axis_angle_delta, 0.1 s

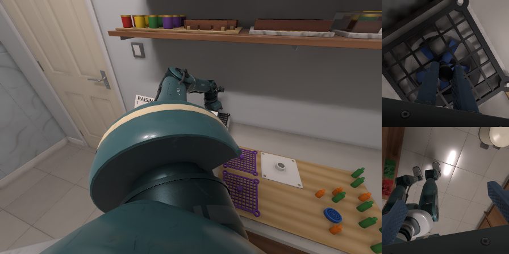R 284 -304 478, 0 0 -100, 0 -100 0, 110. L 357 760 102, 33 8 -94, 24 -97 0, 18. Base. Head 77 38. Camera 48 84 586, 18 77 -62, 97 -22 0

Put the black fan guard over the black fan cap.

right position: 0.0 0.0 0.0
left position: 0.0 0.0 -1.0; rotation: 0.96 -0.13 0.24 0.1; gripper: 0.0
base: 0.0 0.0 0.0
head: -0.1 0.0
